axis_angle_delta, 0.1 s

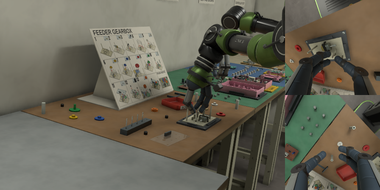R 404 -287 118, -1 0 -100, -71 71 0, 31, tips 0 -25 146, 12 23 147, -12 23 146. L 352 33 55, 10 -31 -95, 37 89 -25, 9, tips 0 14 145, 12 -12 147, -12 -12 146. Base. Camera -87 1169 391, 48 -84 -25, -86 -51 9

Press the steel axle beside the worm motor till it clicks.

right position: 0.0 0.0 0.0; gripper: 3.1; thumb: 0.0 0.0 0.0; index: 0.0 0.0 0.0; middle: 0.0 0.0 0.0
left position: -0.1 -0.1 0.7; rotation: 0.78 -0.18 -0.60 5.9; gripper: 0.9; thumb: 0.0 0.0 0.0; index: 0.0 -0.1 0.0; middle: 0.0 0.0 0.0
base: 0.0 0.0 0.0
